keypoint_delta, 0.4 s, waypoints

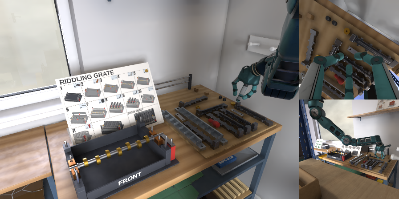R 435 455 890, -13 97 21, 49 25 -84, 32, tips 0 -25 153, 21 12 153, -21 12 152. Base. Camera 562, -1 46 89, 100 1 0

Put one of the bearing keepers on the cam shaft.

R507526502500500502503501493t500501499i500500500m500501500 B500500500
